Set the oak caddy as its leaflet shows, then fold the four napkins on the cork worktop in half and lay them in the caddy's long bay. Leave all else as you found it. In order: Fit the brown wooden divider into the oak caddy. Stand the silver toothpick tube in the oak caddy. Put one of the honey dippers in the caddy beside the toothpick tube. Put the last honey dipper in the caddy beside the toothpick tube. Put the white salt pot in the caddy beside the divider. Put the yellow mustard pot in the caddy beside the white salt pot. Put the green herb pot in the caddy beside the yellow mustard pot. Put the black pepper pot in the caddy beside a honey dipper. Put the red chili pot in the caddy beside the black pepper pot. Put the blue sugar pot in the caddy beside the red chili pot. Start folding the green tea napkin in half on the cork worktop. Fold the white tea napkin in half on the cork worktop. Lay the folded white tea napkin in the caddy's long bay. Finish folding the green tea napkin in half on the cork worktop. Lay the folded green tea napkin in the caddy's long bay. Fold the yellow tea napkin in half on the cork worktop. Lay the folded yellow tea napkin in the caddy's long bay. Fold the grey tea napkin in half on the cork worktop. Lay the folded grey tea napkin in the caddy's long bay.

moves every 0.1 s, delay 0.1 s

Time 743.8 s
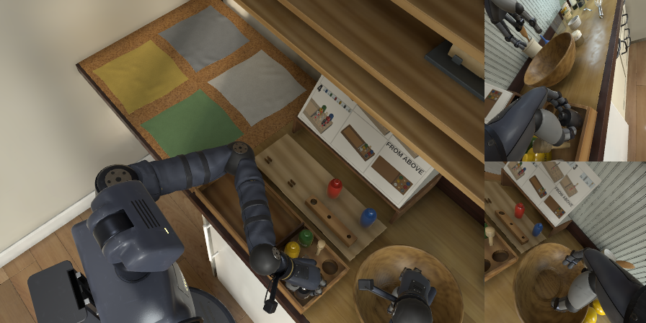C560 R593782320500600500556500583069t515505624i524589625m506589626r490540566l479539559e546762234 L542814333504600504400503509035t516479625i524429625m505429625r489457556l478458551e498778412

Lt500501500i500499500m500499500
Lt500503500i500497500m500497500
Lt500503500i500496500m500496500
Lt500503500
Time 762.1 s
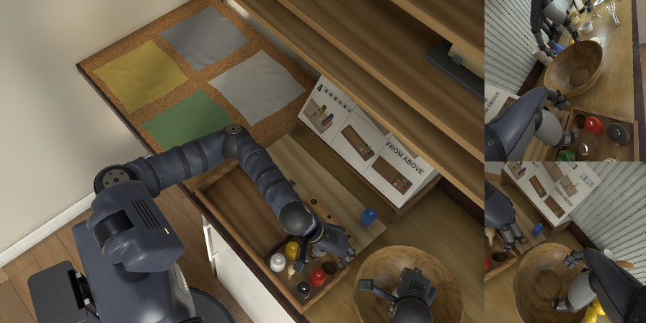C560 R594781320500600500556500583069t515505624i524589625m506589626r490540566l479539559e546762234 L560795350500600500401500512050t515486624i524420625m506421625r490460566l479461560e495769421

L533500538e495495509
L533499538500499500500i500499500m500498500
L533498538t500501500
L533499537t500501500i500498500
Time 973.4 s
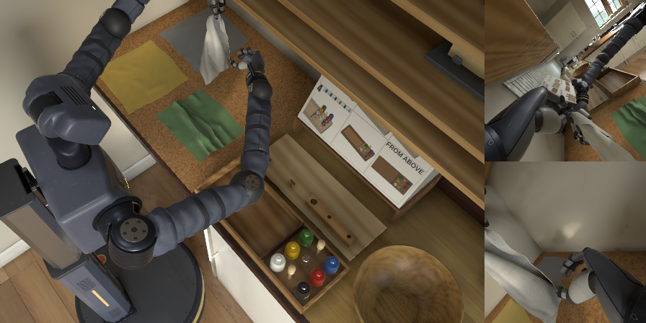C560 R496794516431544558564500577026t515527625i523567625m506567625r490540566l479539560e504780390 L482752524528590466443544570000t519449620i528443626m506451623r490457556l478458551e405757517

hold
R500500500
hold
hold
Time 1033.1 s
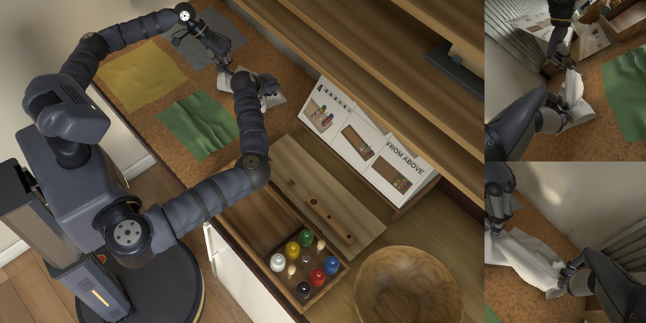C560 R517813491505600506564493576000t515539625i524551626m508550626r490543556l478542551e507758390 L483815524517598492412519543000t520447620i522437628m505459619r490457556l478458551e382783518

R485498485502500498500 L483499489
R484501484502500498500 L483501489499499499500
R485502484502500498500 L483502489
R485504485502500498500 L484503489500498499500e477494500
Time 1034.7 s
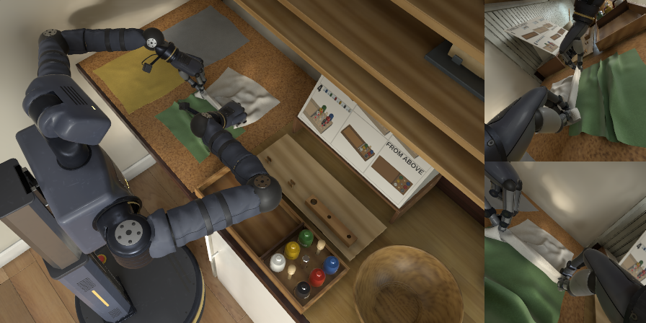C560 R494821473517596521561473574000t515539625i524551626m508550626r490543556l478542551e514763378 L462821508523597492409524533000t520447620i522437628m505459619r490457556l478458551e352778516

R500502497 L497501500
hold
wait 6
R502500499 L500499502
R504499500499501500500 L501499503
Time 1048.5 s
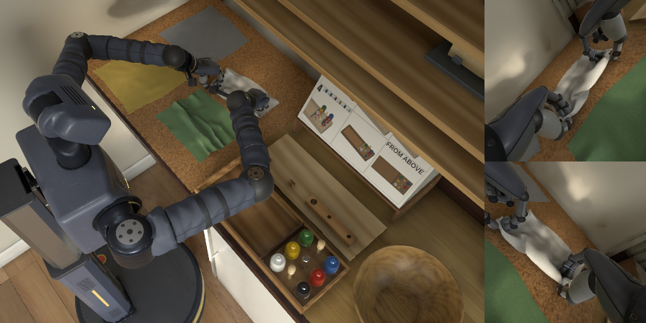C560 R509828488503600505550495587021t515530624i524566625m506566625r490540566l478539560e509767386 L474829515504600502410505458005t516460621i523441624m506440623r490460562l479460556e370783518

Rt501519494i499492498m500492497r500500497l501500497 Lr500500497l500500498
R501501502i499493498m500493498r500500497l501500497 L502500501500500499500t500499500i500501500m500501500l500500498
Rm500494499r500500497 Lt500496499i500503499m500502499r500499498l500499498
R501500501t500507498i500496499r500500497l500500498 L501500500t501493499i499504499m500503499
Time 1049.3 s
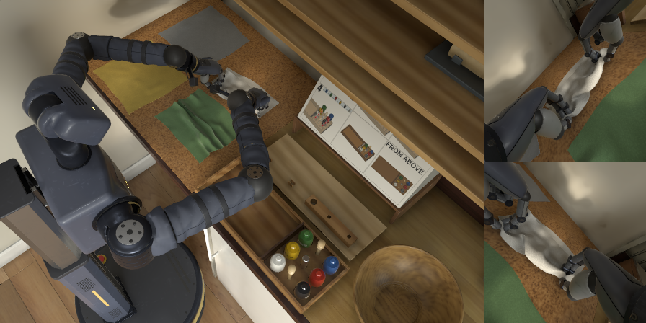C560 R510829489503600505550494587000t516543621i523558624m506559623r491540559l479539554e509767387 L476828516505600502410506458000t516458621i523443624m506443623r490458557l478459552e371784518

R501501501t501510496i499493498m499493498 L501501501t501490496m499506498r500499499
Rt501511496r499501499l500501499 L502500501t501489496i499507498m500506498r500499499
R501501502l500501499 L502500501500500499500m500506498
Rm500493497r499501499 Lt500488496
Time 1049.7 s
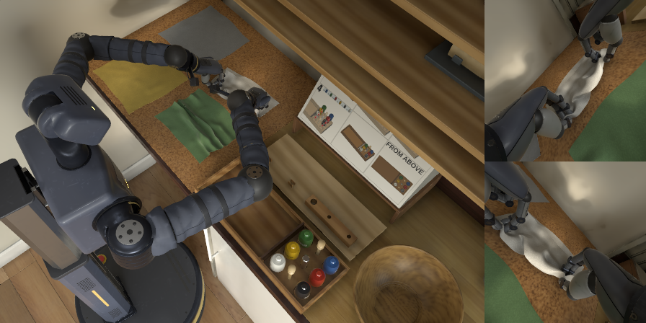C560 R510829490504600506550493587000t516543622i523557624m506558624r490541557l478541552e509767387 L477828516505600503410506458000t517458622i524444624m506445623r490457556l478459551e372784518

R501500502t501512495i499493497r500502499l500501499 L501501501t500487495i498508497m500506497
L502501501
R501501502501500500500 L502501501
R502501502i499493498 L502501501
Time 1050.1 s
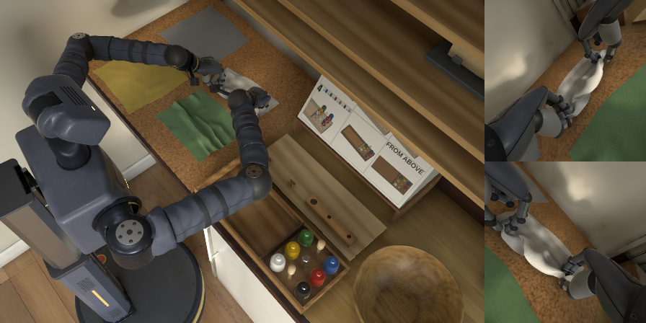C560 R510829490504600506550493587000t516543622i523557624m506558624r490543556l478542551e508767387 L477828516506600503410507458000t517458622i523444625m506446623r490457556l478459551e372784518

L502501501500500499500
R501500502 L502501501
R501501502501500499500
R501501502 L502501501501500499500
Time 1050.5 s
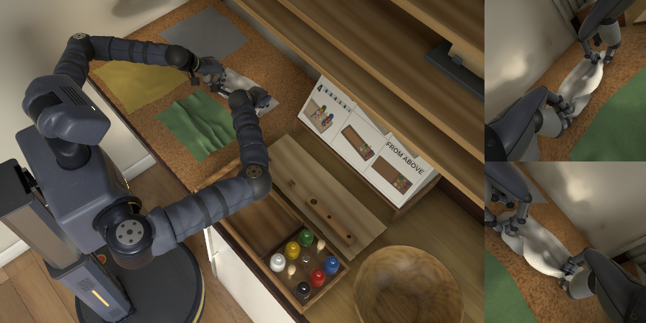C560 R511829491504600506550493586000t516543622i523557625m506558624r490543556l478542551e508767388 L478828516507600503410508458000t517458622i523444625m506446623r490457556l478459551e372784518

R501501501 L502501502
hold
L501501501
hold
hold
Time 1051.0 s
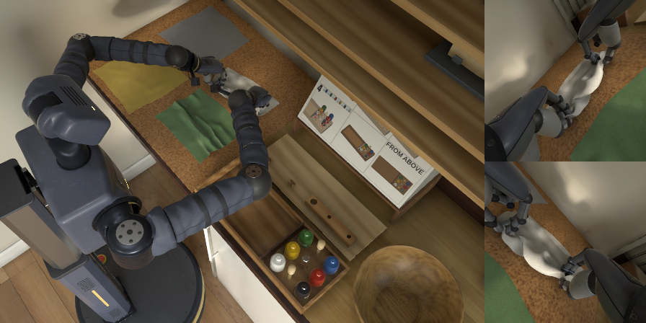C560 R511829491505600507550491586000t516543622i523557625m506558624r490543556l478542551e508768388 L478828517508600504410509458000t517458622i523444625m506446623r490457556l478459551e372784518

hold
hold
R501501501
hold
hold
R500501501
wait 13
R501500501 L501500500
R501498501 L501498501
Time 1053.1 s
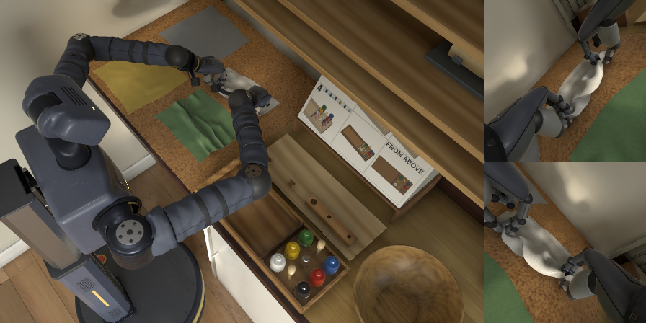C560 R511829492505600507550491586000t516543622i523557625m506558624r490543556l478542551e508768388 L478828517508600504410509458000t517458622i523444625m506446623r490457556l478459551e372784518

R501495502 L501495501
R502492502499500501500 L501493502500500501500
R502490502 L501490502
R502489502 L502488501499500501500
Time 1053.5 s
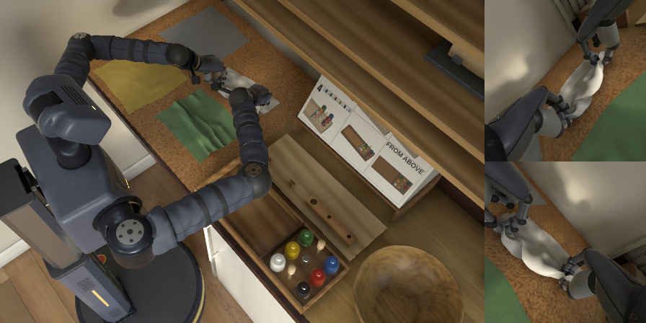C560 R512826492504600506550493586000t516543622i523557625m506558624r490543556l478542551e508766389 L478826517507600504410508458000t517458622i523444625m506447623r490457556l478459551e373783519

R501489502499500500500 L502488501499500501500e504492502
R502488502 L502489502
R502487502499500501500 L502488503500500501500
R502486502499500501500 L502487502499500502500
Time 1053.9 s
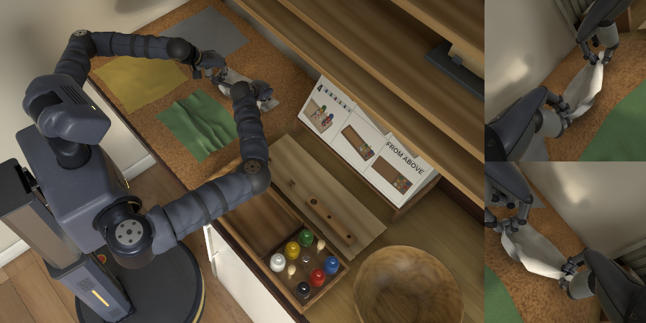C560 R513821493503600505550494587000t516543622i523557625m506558624r490543556l478542551e507763390 L479821518506600503410506458000t517458622i523444625m506447623r490457556l478459551e375781519

R502485502 L502484501
R502484502499501501500 L503483502
R503482501 L503482502500501501500
R503480501499501500500 L503481502
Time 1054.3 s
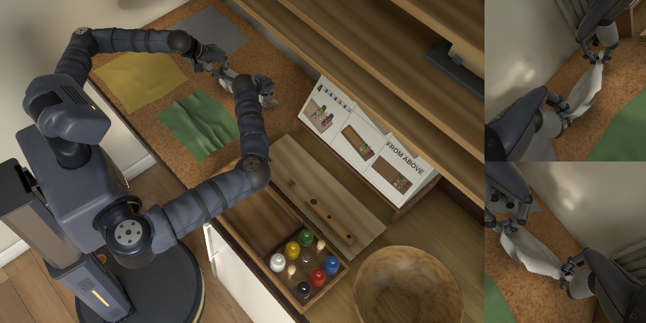C560 R513816494502600504550495586000t516543622i523557625m506558624r490543556l478542551e507760390 L480815519504600502410505458000t517458622i523444625m506447623r490457556l478459551e376779520

R502481501499500500500 L503480502499501501500
R502480502499500501500 L503480502
R502480502499501501500 L503481502500500501500
R502480501 L503481502500500502500
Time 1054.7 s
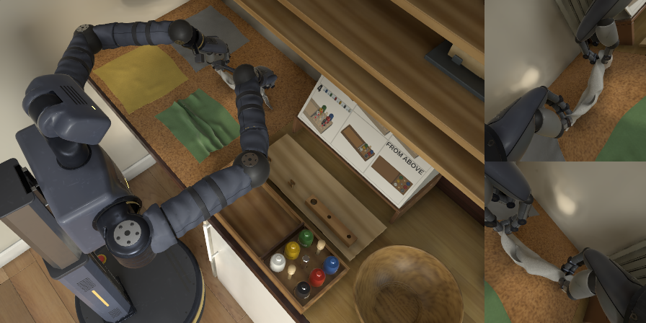C560 R515806495501600503551497586000t516543622i523557625m506558624r490543556l478542551e506755392 L482806520503600501409503459000t517458622i523444625m506447623r490457556l478459551e380776520

R502481501499501500500 L503480502
R503482501498501501500 L503481502499501501500
R502483501 L503483501
R501485501 L502485501500501501500
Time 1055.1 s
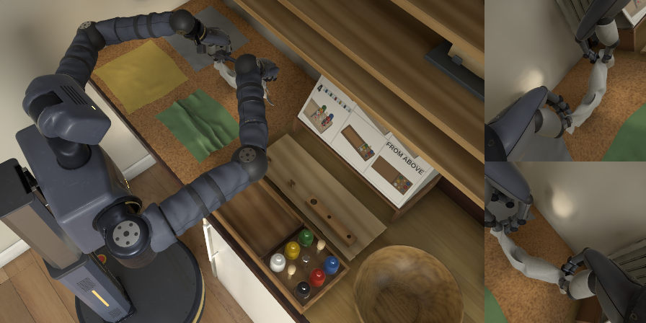C560 R516798495500600501552499585000t516543622i523557625m506558624r490543556l478542551e505751393 L483798521501600500408501460000t517458622i523444625m506447623r490457556l478459551e384773521

R501489500 L501489501
R501493500 L501493500
R501497500 L501497500
hold
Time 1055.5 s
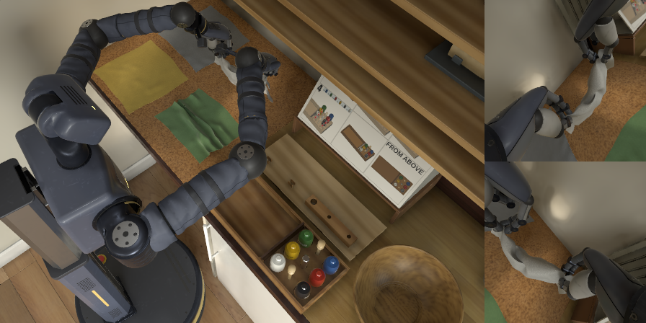C560 R516794495500600500552499585000t516543622i523557625m506558624r490543556l478542551e504750393 L483794521500600500408500460000t517458622i523444625m506447623r490457556l478459551e385772521

hold
hold
hold
hold
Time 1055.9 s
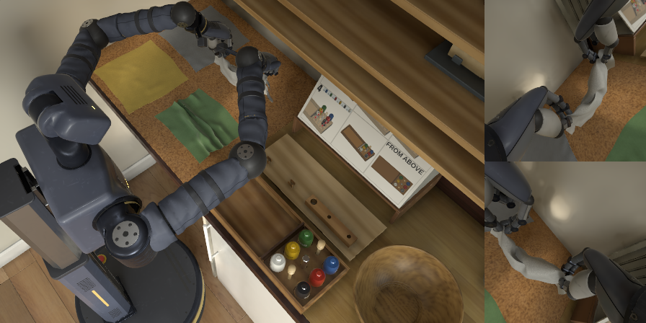C560 R516794496500600500552499585000t516543622i523557625m506558624r490543556l478542551e504750394 L483794521500600500408500460000t517458622i523444625m506447623r490457556l478459551e385772521

R500499499
hold
hold
hold
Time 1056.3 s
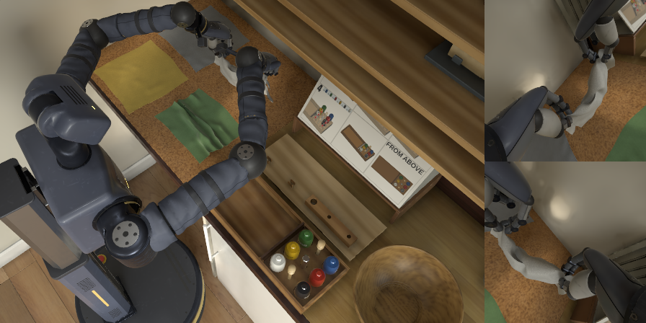C560 R516794495500600500552499585000t516543622i523557625m506558624r490543556l478542551e504749393 L483794521500600500408500460000t517458622i523444625m506447623r490457556l478459551e385772521

hold
hold
R500499497 L500499498
R500498494500501500500 L501498495
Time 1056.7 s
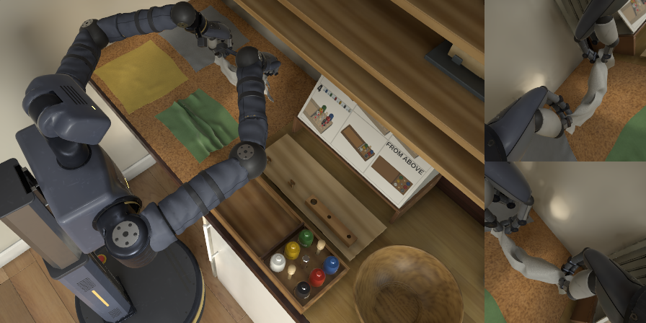C560 R516794495500600500552500585000t516543622i523557625m506558624r490543556l478542551e504749393 L483794521500600500408500460000t517458622i523444625m506447623r490457556l478459551e385772521

R501496488 L502496490500501500500
R502495483499502500500 L504495485
R503494479499503500500 L505494481500502500500
R503494477500503501500 L505494480e507494500
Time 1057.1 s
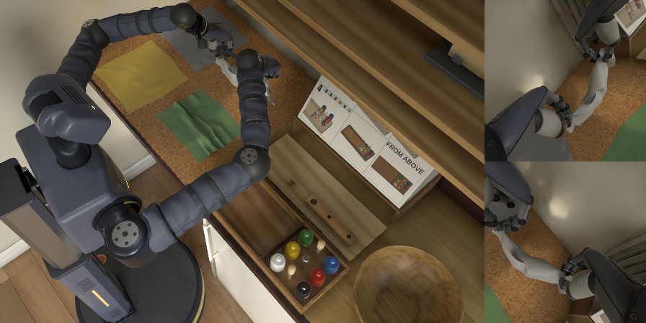C560 R516793491501600500554500584000t516543622i523557625m506558624r490543556l478542551e507748389 L484793518500600500408500461000t517458622i523444625m506447623r490457556l478459551e387772520

R503494476 L504493480500502500500e509496499
R503493476500502500500 L505492479m500505498e509497499
R503493476500503500500 L505494479500502500500
R504494474500503500500 L505494478
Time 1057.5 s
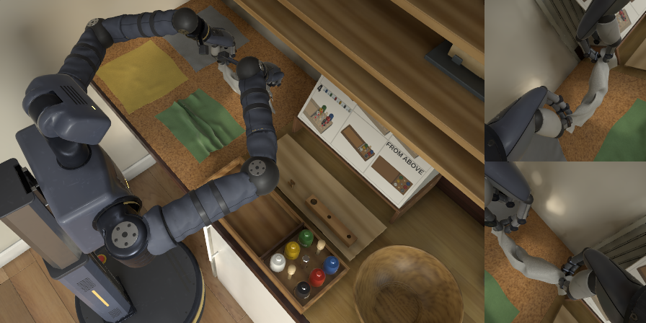C560 R518790480500600500557499582000t516543622i523557625m506558624r490543556l478542551e513745377 L487790508500600500407500463000t517458622i523444625m506447623r490457556l478459551e392770520

R504495472499503500500 L506495474499501500500
R505496468 L506496471
R505498464500502501500 L507497467500501500500
R506498460500502501500 L507498464
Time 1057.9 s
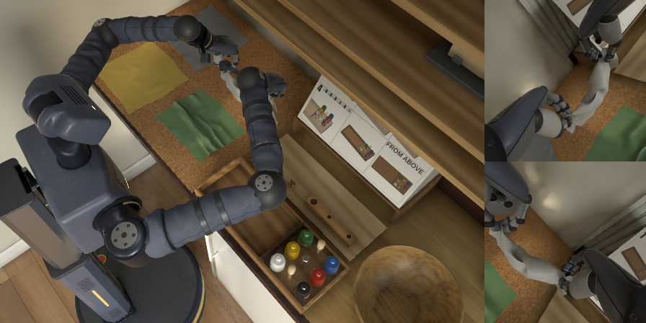C560 R520788467501600500560500580000t516543622i523557625m506558624r490543556l478542551e517744365 L489788497500600500406500465000t517458622i523444625m506447623r490457556l478459551e398769518

R506499458500502500500 L508499461
R507499458500502500500 L508499460500501500500
R507499458499502500500 L507499461
R506499459499502500500 L507499461
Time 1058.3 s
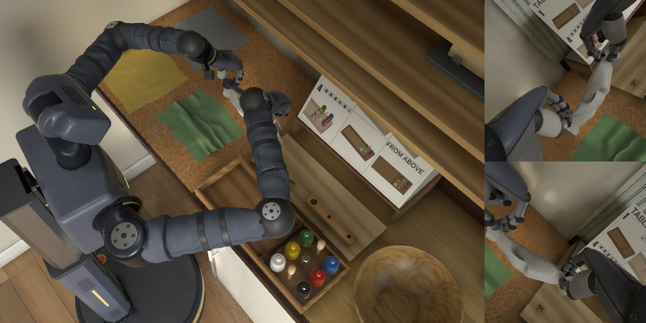C560 R523788449500600501563499578000t516543622i523557625m506558624r490543556l478542551e519745347 L493787480500600500406500466000t517458622i523444625m506447623r490457556l478459551e409769514

R506499459499502500500 L508499461
R507499458500502501500 L508499461e528494485
R507499458500502501500 L508500461
R506500458499502500500 L507499461500501500500
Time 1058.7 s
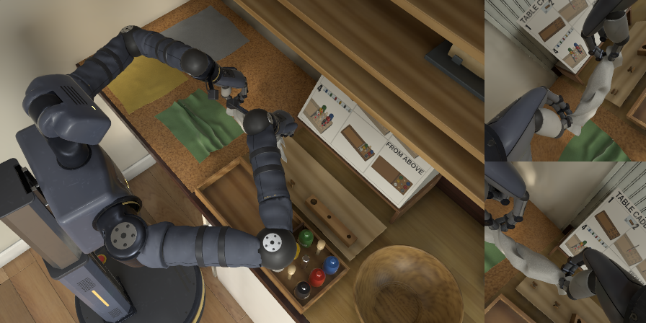C560 R525787433500600500565499576000t516543622i523557625m506558624r490543556l478542551e518746334 L496787465500600500406500466000t517458622i523444625m506447623r490457556l478459551e418768510

R505500461499502500500 L507500463
R505500464500502500500 L506500465
R504501468 L505501469
R503502471499501500500 L504502473
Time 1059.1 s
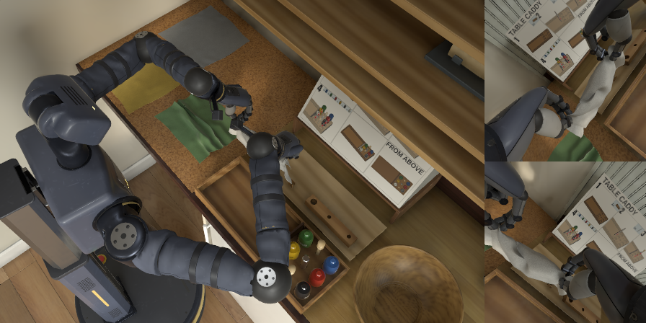C560 R528787414501600501568499574000t516543622i523557625m506558624r490543556l478542551e513749314 L499787447500600500406500467000t517458622i523444625m506447623r490457556l478459551e432767500

R502503475 L502503476500501500500
R502503478 L502504478e512497488
R502504479500501501500 L502504479e511490489
R501504478 L502503479e510485490
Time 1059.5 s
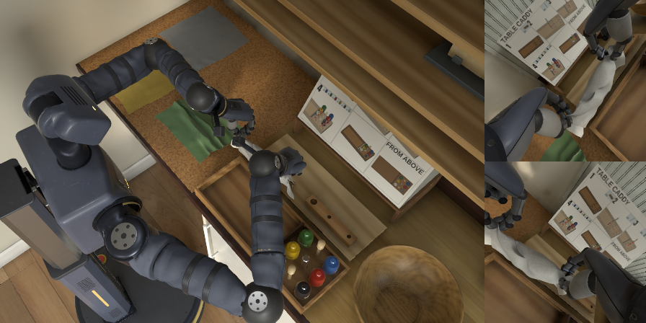C560 R529788404501600500568500573000t516543622i523557625m506558624r490543556l478542551e509751304 L500789437500600500405500468000t517458622i523444625m506447623r490457556l478459551e437765495

R501503478 L502503478e510483489
R501503478 L502503479500501500500e509483490
R501503480 L501503481e508489489
R501503484 L501503484e508497490
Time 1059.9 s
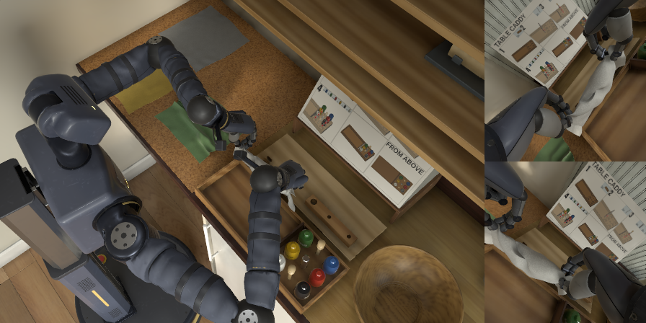C560 R530790394500600500569500573000t516543622i523557625m506558624r490543556l478542551e504753296 L501790428500600501405500468000t517458622i523444625m506447623r490457556l478459551e441759490

R501502489 L501502489e506500492
R501501493 L501501493
hold
hold
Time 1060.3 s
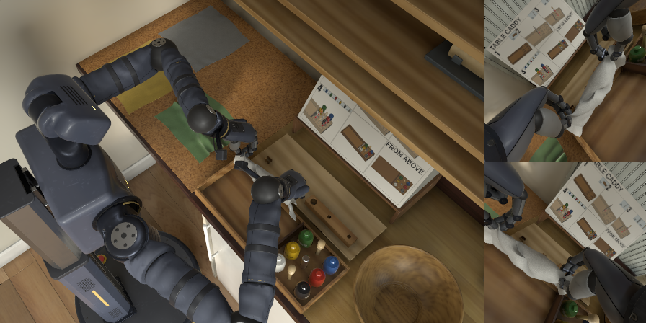C560 R530791390500600500569500573000t516543622i523557625m506558624r490543556l478542551e501754293 L502791423500600500405500469000t517458622i523444625m506447623r490457556l478459551e443759487

R500500500500501500500
R500500500
hold
hold
